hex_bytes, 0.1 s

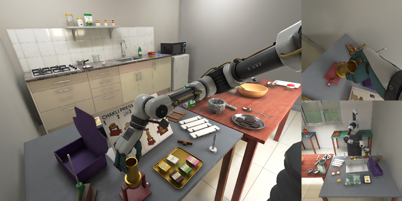R -90 426 390, 1 100 0, -72 1 -70, 39, tips 15 20 124, 24 74 125, 6 74 125, -10 40 61, -21 40 54. Base. Camera 594, -2 41 91, 100 5 0

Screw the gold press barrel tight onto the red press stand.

8087F380181B7F89BAC0780080080080080080080080080080180B7F07FC80A7F3800800800
